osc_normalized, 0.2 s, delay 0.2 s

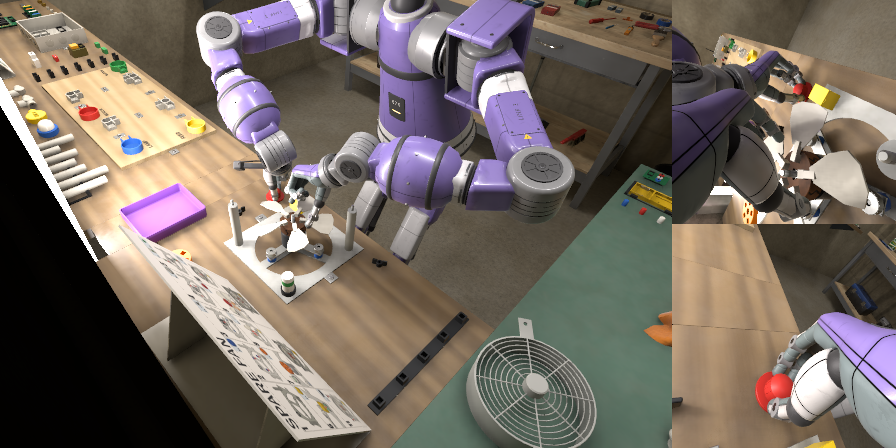R 345 -126 19, 0 0 -100, -63 -78 0, 22, tips 14 28 124, 24 65 125, 6 65 125, -10 43 55. L 405 49 110, 39 -11 -91, 27 96 0, 46, tips 15 -5 125, 15 -88 126, 6 -44 74, -10 -40 66. Base. Camera 841 566 727, -52 -49 -70, -72 70 4

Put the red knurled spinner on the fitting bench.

[0.000, 0.000, 0.007, 0.000, 0.000, 0.000, 0.41, 0.001, -0.013, 0.001, 0.000, 0.012, 0.000, 0.000, 0.011, 0.001, 0.000, 0.000, 0.000, 0.027, -0.004, -0.066, 0.000, 0.000, 0.000, 0.05, 0.000, 0.000, 0.000, 0.000, 0.000, 0.000, 0.000, 0.000, 0.000, 0.000, 0.000, 0.000, 0.000, 0.000, 0.000]
